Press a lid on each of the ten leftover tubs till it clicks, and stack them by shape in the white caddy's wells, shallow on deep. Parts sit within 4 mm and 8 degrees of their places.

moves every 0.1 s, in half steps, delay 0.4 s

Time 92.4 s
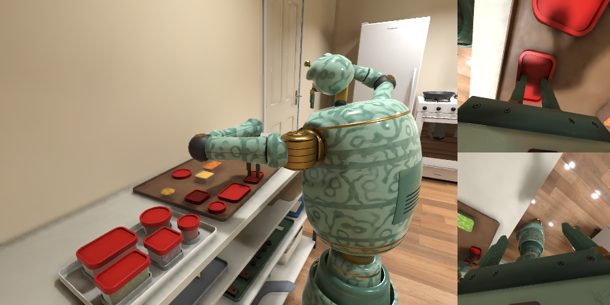C519 R620559578500600500597500523110e684532556 L521621504500600501409500542028e475567450

L504462495498500501540
L507468496500500500540
L505482497500500500513
hold
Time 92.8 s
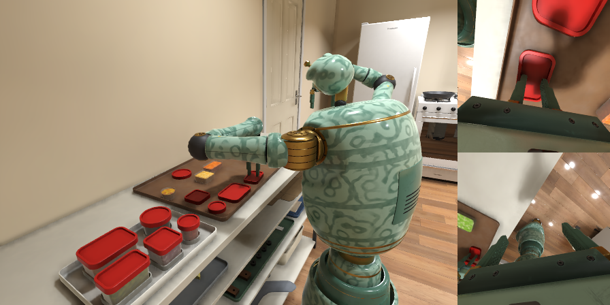C519 R620560578500600500597500523110e684532556 L521618504500600501409500542028e474566450

hold
L500498500
hold
hold
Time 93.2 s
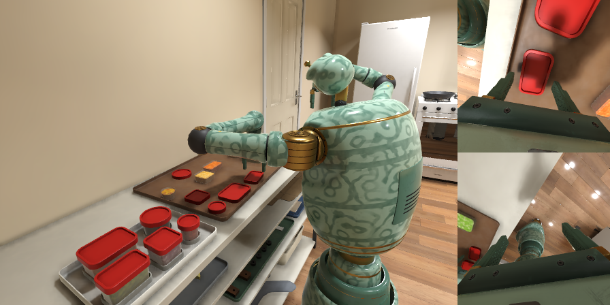C519 R620559578500600500597500523110e684532556 L522613503500600500409500542077e475561450

hold
L498516501500498500500
L497530502
L498534501
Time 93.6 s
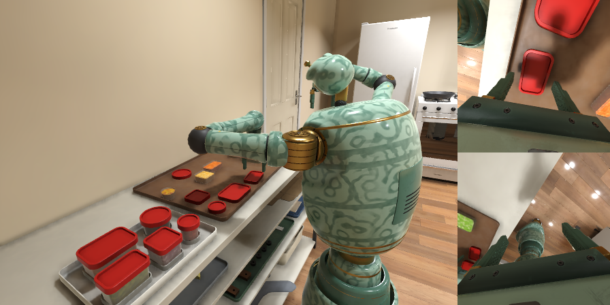C519 R620559578500600500597500523110e684532556 L522613503500600500409500542077e475560450

L500530500
L502526499
L502522499
L499514498
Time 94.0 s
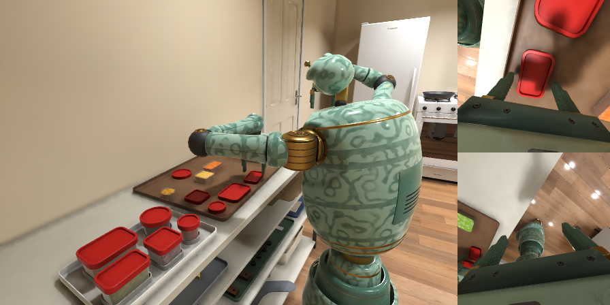C519 R620560578500600500597500523110e684532556 L522617504500600500409500541077e475563450

hold
hold
L502500499500500500460
L502500499499500498460
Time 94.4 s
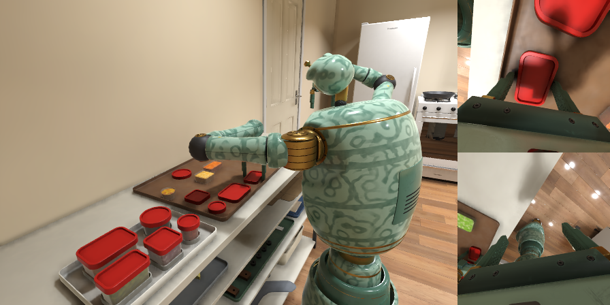C519 R620559578500600500597500523110e684532556 L522623504500600500409500541077e475567450

L500500500499500498460
L500500500500500500490
L500500500500500500490
L502500499500500500490
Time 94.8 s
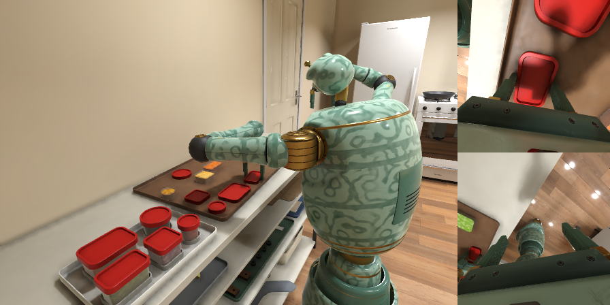C519 R620559578500600500597500523110e684532556 L522623504500600500409500541065e475568450

hold
hold
hold
hold
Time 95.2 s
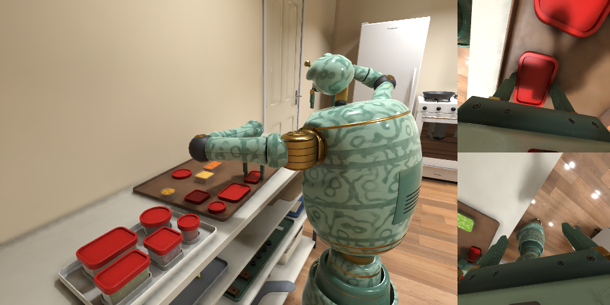C519 R620559578500600500597500523110e684532556 L522623504500600500409500541065e475568450

hold
L497476502
L488454508
L470454524500502500500
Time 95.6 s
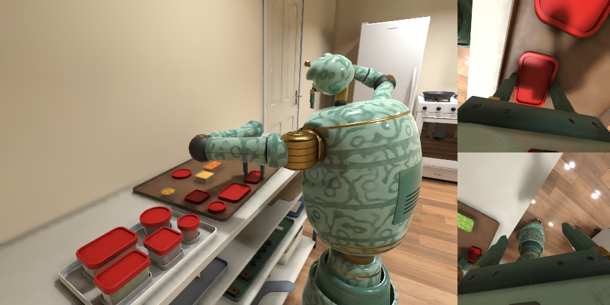C519 R620559578500600500597500523110e684532556 L522623504500600500409500541065e475568450

L450468541500504500500
L431480556501504502500e503504508
L422484564503506501500
L420486568501506502500
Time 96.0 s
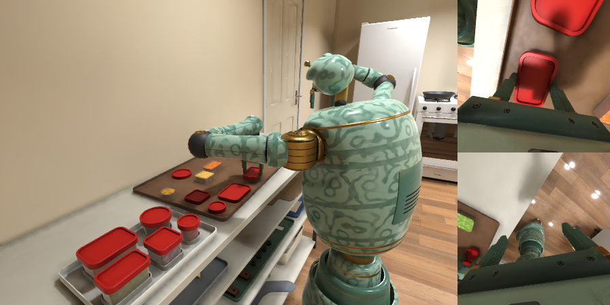C519 R620559578500600500597500523110e684532556 L520617505500600500409500541065e475564450

L420486568501506502500
L418488569501506502500
L417488567503506501500
L419486566504506502500
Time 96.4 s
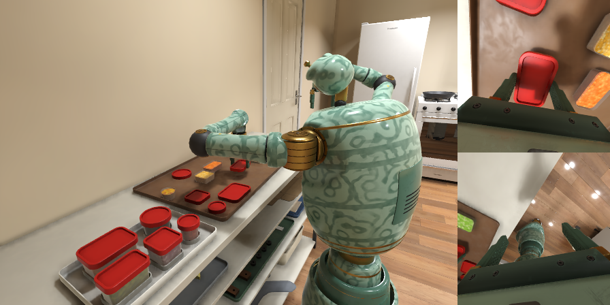C519 R620559578500600500597500523110e684532556 L503613519501600499411501545065e476564453

L421486565502506503500
L432488558502506503500
L448490545
L470494524
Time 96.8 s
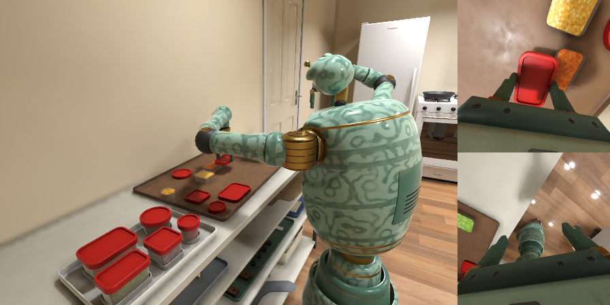C519 R620560578500600500597500523110e684532556 L487610532502600499413502549065e479564460

hold
hold
hold
L500502474498502501500
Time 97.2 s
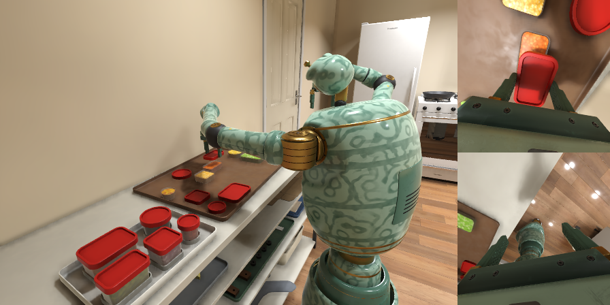C519 R620560578500600500597500523110e684532556 L473608543501600500414501552065e488563473

L499504451
L498508449
L500514462
L501524480
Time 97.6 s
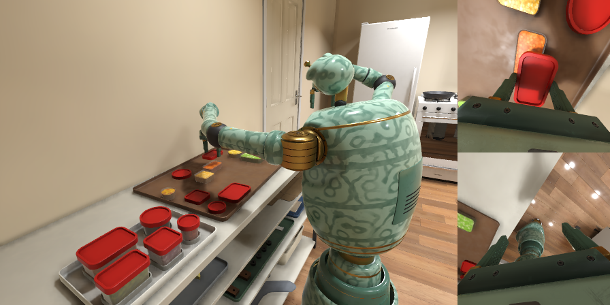C519 R620560578500600500597500523110e684532556 L473608541500600500415500552065e486563471

L502530492
L501530497
L499530498
L499528498
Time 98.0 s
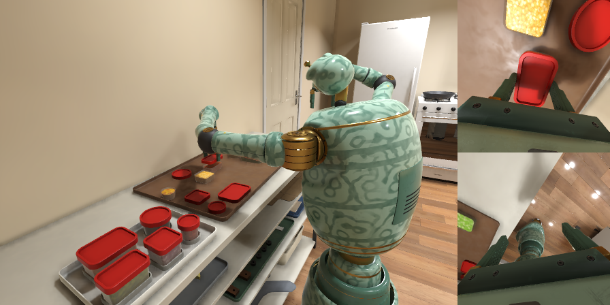C519 R620559578500600500597500523110e684532556 L473612533500600500415500552065e481566463

L502528499
L501530497
hold
hold
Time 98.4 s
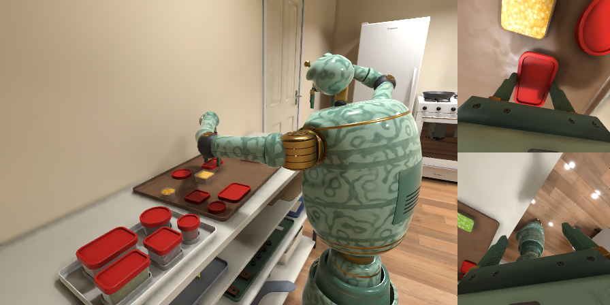C519 R620559578500600500597500523110e684532556 L473617533500600500415500552065e481569462

hold
L499506498
L499484498
L498456494
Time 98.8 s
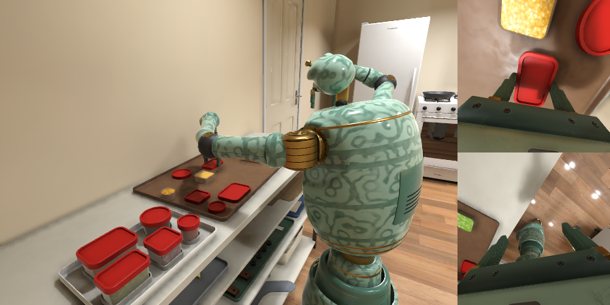C519 R621559578500600500597500523110e684532556 L473617533499600500415499552065e481569462

L499432484
L495440458
L486462433
L478480410
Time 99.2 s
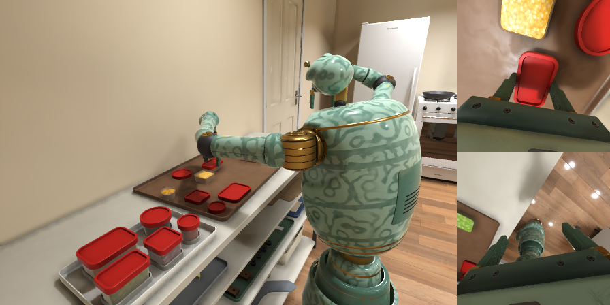C519 R620560578500600500597500523110e684532556 L473615533500600499415500552065e480569462

L475486395499502498500
L476488387
L474488386
L474490386
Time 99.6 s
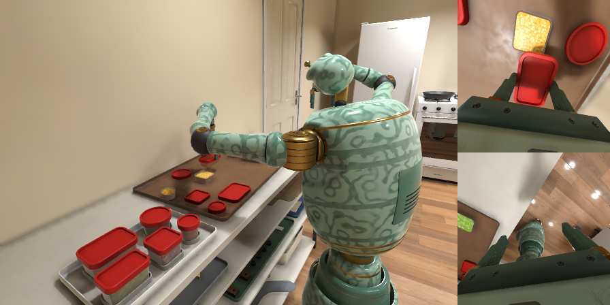C519 R620560578500600500597500523110e684532556 L471605522499600500415499552065e476563454

L474490389
L474488389
L474488386500502500500
L474488386
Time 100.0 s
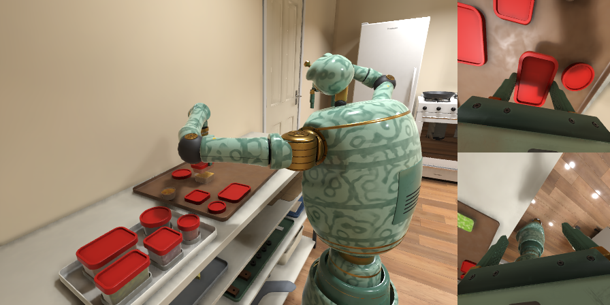C519 R620559578500600500597500523110e684532556 L466602499500600500415499553065e470562431

L476490387497502499500
L474490389
L474488389
L474488386
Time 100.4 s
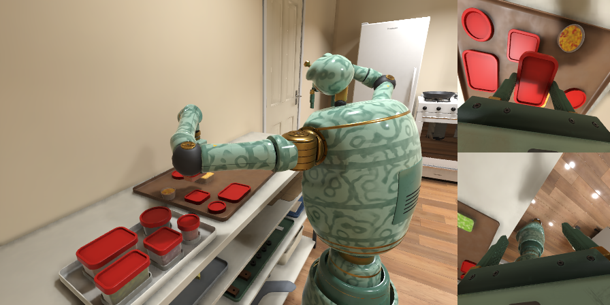C519 R620559578500600500597500523110e684532556 L460600472499600501416499554065e472562403

L474490386
L474494389500502500500
L474494386
L474496386
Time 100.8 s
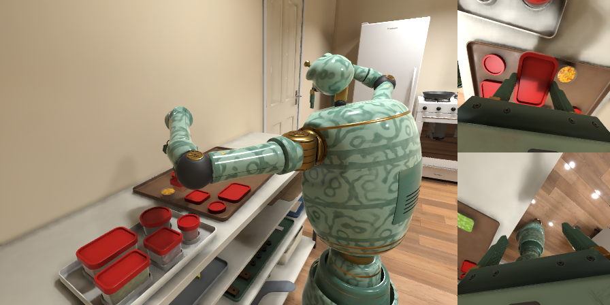C519 R620559578500600500597500523110e684532556 L455598448500600500416500554065e480562383

L476496387
L474498389498500501500e544506458
L475496390e538512466
L474496389498502501500e536512470
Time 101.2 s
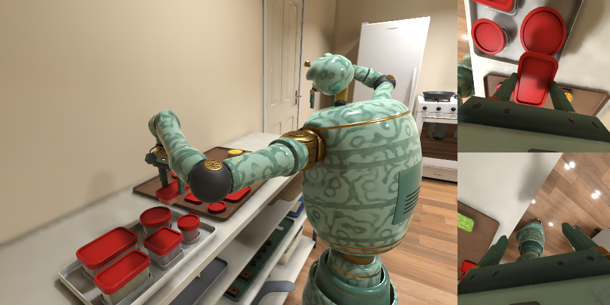C519 R620559578500600500597500523110e684532556 L450597424500600500417500555065e491561368

L476496387
L476498387
L474498389
L475498390e517496489
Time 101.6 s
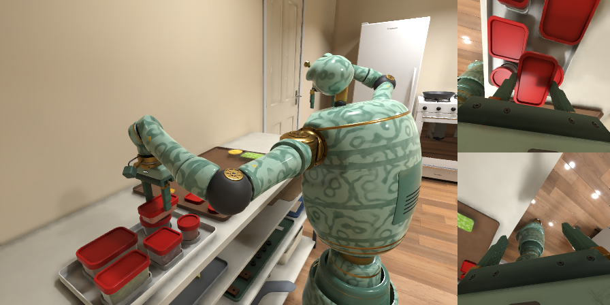C519 R620559578500600500597500523110e684532556 L445597403500600500417500556065e498563362

L476496392e508492495
L478496407498502501500
L483496428
L490498459
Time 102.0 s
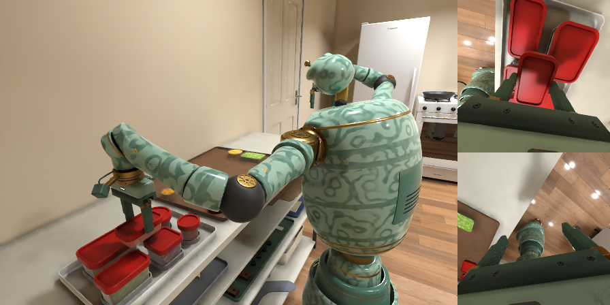C519 R620559578500600500597500523110e684532556 L440597379500600500417500556065e504564357

hold
hold
hold
hold
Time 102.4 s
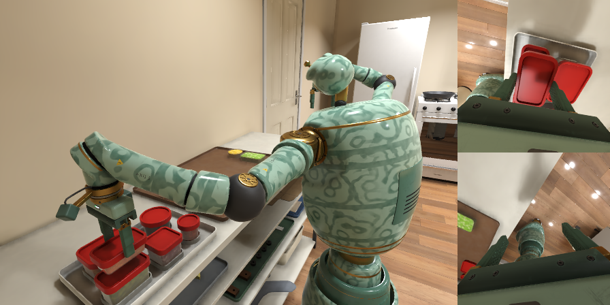C519 R620559578500600500597500523110e684532556 L436596360500600500418500557065e504564357

hold
L502512499500498500500
L503528498
L503530498
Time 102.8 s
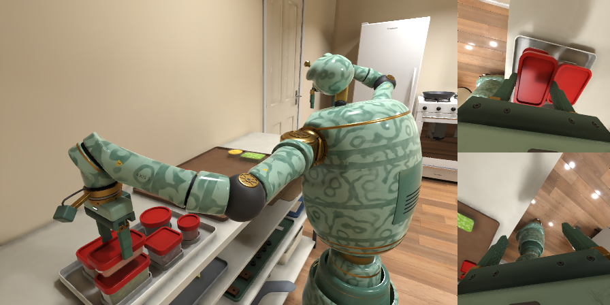C519 R620559578500600500597500523110e684532556 L436596360500600500418500557065e504564357

L502524499501500502500
L502514499
L502504499
hold
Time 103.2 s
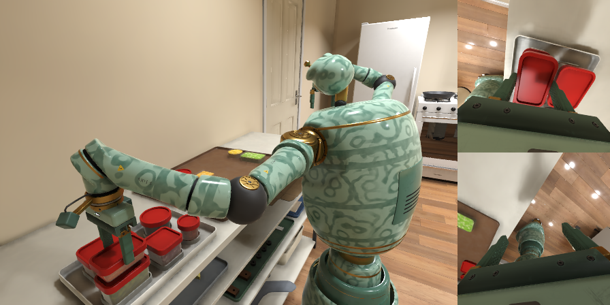C519 R620559578500600500597500523110e684532556 L437601360500600500417500556065e505566357

hold
L499504498500500500511
hold
hold
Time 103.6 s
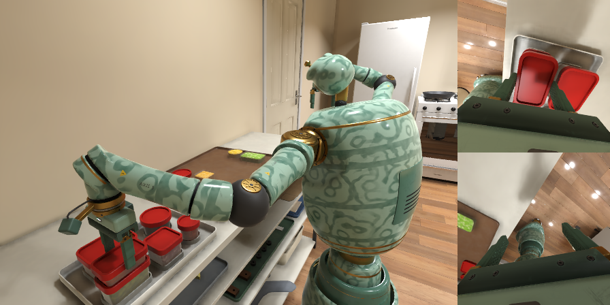C519 R620559578500600500597500523110e684532556 L437602360500600500417500556065e506566356

hold
L503498501
hold
hold
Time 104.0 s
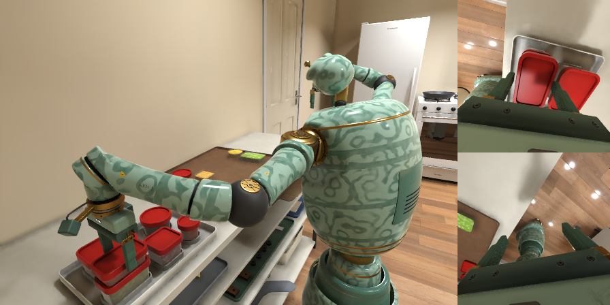C519 R620559578500600500597500523110e684532556 L436603360500600500417500556076e505566356

hold
L502476503
L505456511
L510460534
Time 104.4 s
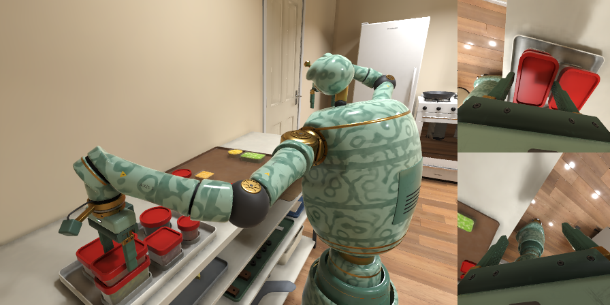C519 R620559578500600500597500523110e684532556 L437603360500600500417500556076e506567356

L516476559e502488499
L521492581502498499500e502494499
L525502598502498499515e500492500
L528508603e495492503
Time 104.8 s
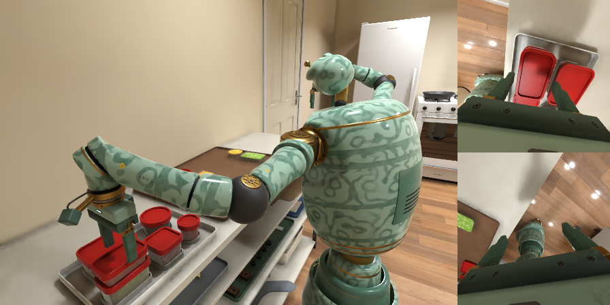C519 R620559578500600500597500523110e684532556 L438596363499600500417499556076e506563356

L529514605502498499500e488494508
L528518603e483498511
L528520603
L528520603
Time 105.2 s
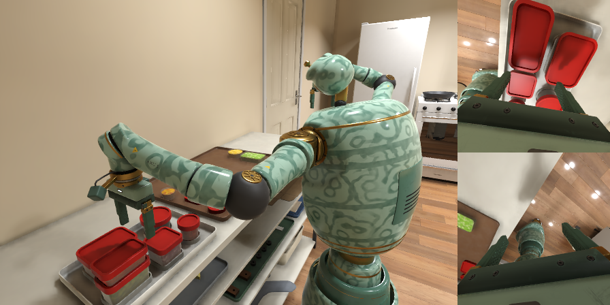C519 R620559578500600500597500523110e684532556 L442596383499600499417500555091e506561356

L526520604502498499500
L526520604
L528520603
L527520601502498499500
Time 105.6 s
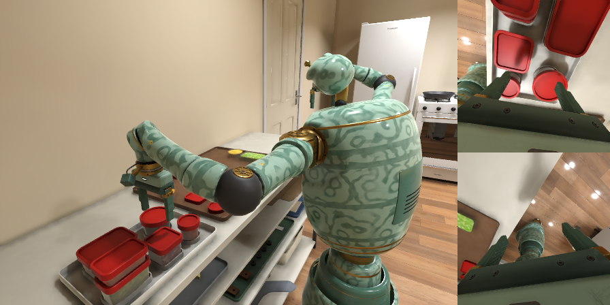C519 R620559578500600500597500523110e684532556 L448600405499600500416500555091e501560359

L528520603
L528522603
L527522601
L528522599
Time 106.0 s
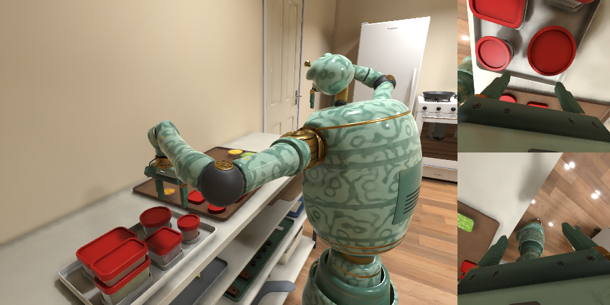C519 R620559578500600500597500523110e684532556 L453604424499600500416500554091e494560365

L526522597500498500500
L522518583
L518512565
L510506534e488498526
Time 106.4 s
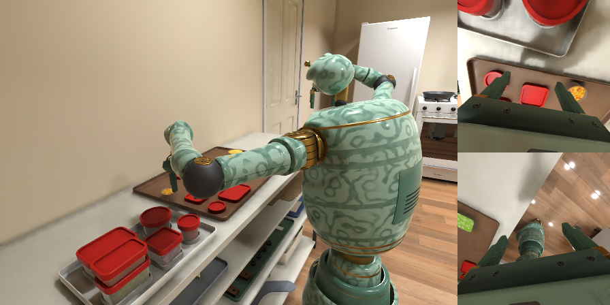C519 R620559578500600500597500523110e684532556 L459609449500600500415500553091e481563382

L504502510
hold
hold
L506512498502500499500
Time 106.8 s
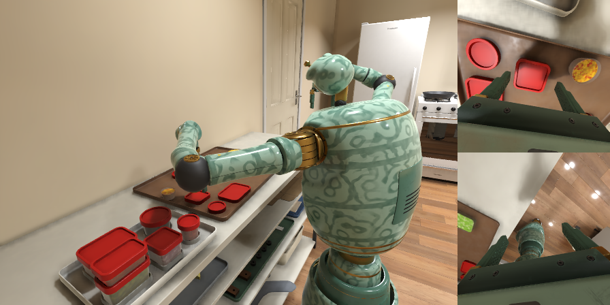C519 R620560578500600500597500523110e684532556 L462613463500600499415500552091e475566392

L512526497
L510532496
L503532498
L502530499
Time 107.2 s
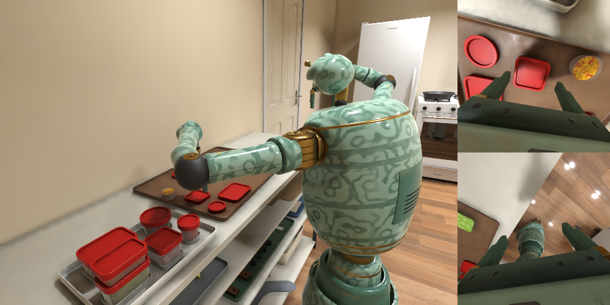C519 R620559578500600500597500523110e684532556 L463614463500600500415500552091e475565393

L502526499
L500516500
hold
L500500500503500501500
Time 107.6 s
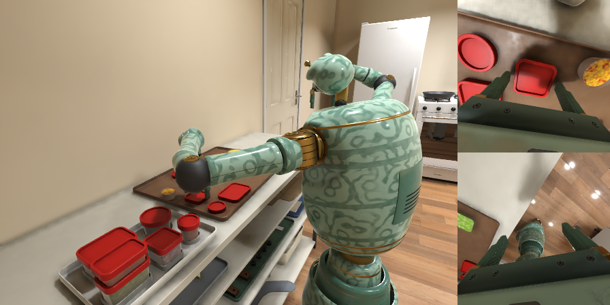C519 R620559578500600500597500523110e684532556 L464620463500600500415500552091e475566392

L502498499503500501460
L502498499500500500460
L500498500500500500460
L500498500500500500490
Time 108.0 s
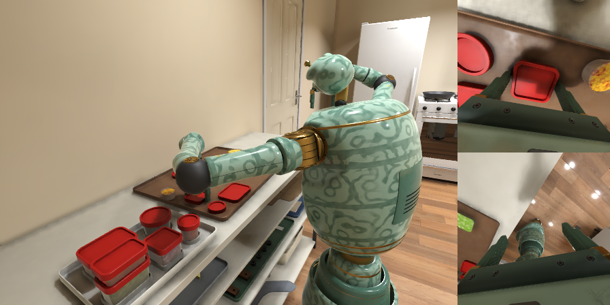C519 R620559578500600500597500523110e684532556 L464623463500600500415500552091e475567392

L502498499500500500490
L502500499500500500490
L500500500
hold
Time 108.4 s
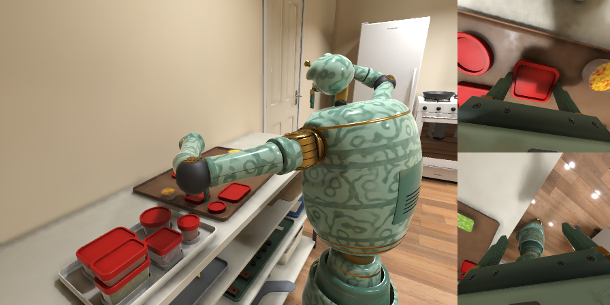C519 R620560578500600500597500523110e684532556 L464623463500600501415500552079e476567392

hold
hold
hold
L499474503
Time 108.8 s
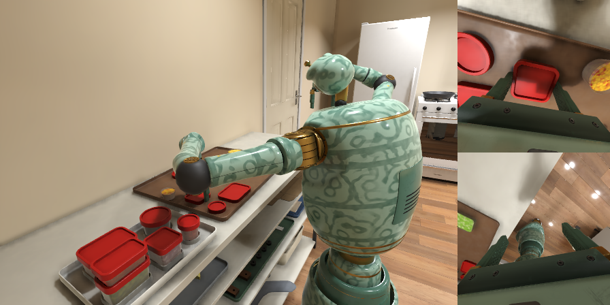C519 R620559578500600500597500523110e684532556 L464623463500600501415500552079e476567392

L500452512498502501500
L505450537
L508462564497502499500
L506474584499504498500
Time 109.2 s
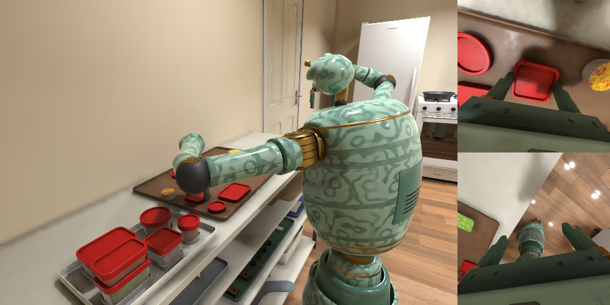C519 R620559578500600500597500523110e684532556 L464623463500600501415500552079e476567392

L508478597500504500500
L508482602501504502500
L509486603501506502500
L509488603
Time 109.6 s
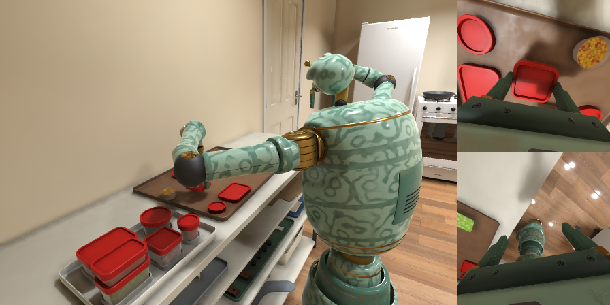C519 R620559578500600500597500523110e684532556 L464613475501600499416501554079e471566405

L508488602503504501500
L506490584503504501500
L505492563
L504496536501502502500
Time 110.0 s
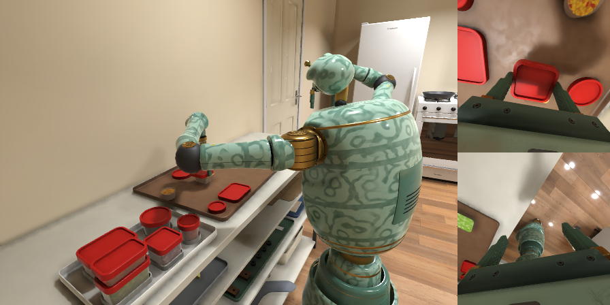C519 R620559578500600501597500523110e684532556 L466610495501600499418501557079e469566422

hold
hold
hold
L498502478500494500500
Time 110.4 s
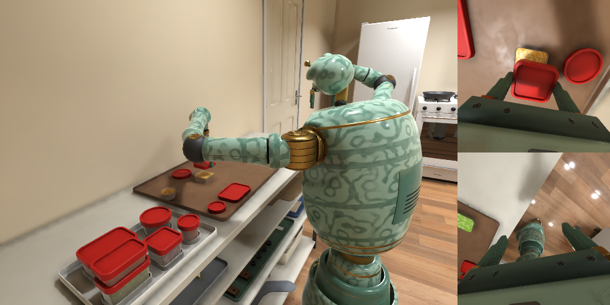C519 R620559578500600500597500523110e684532556 L467608512501600499419501558079e472565441

L497504459503490501500
L497512459502492499500
L499518472499494498500
L501526487
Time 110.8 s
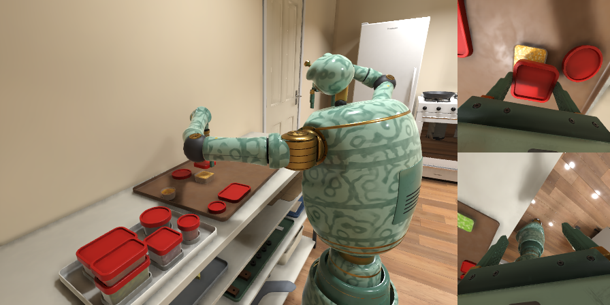C519 R620559578500600500597500523110e684532556 L467608512500600500419500559079e472565442

L501530497
L500530500
L502528499
L502526499
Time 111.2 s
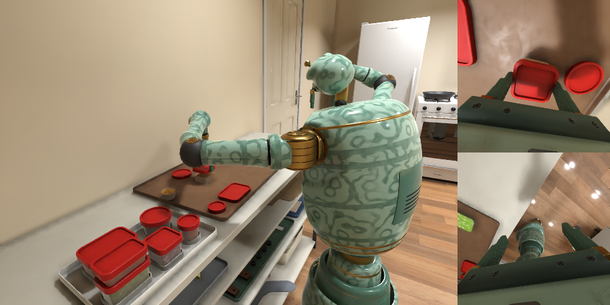C519 R620559578500600500597500523110e684532556 L466611504500600500416500554079e470566434

L502528499
L501530497
hold
hold
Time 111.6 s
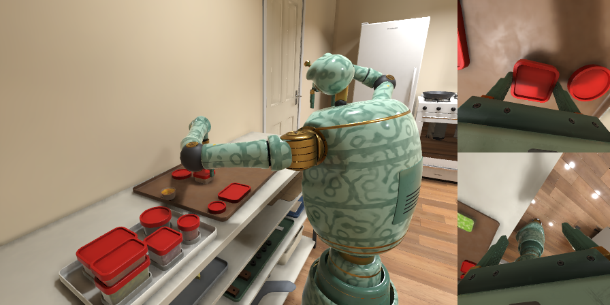C519 R620559578500600500597500523110e684532556 L466617504500600501415499553079e470569434

hold
L501506497
L500484496
L499462484
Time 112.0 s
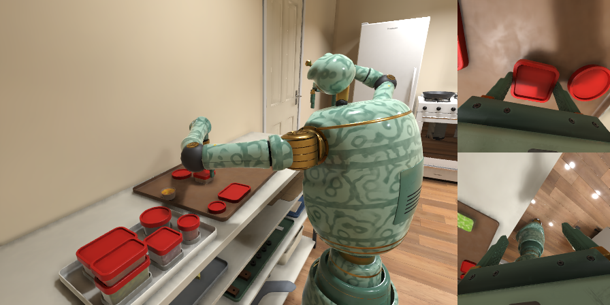C519 R621560578500600500597500523110e684532556 L466617504499600501415499553079e471570433

L498444468
L493454438
L490470409
L485480391
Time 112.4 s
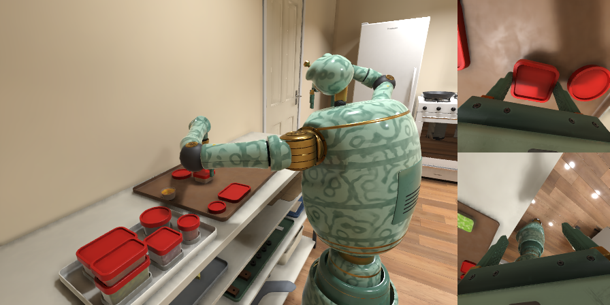C519 R620560578500600500597500523110e684532556 L466615504500600500416500554079e470569433

L486480385500502500500
L486480385
L486480385
L486482385
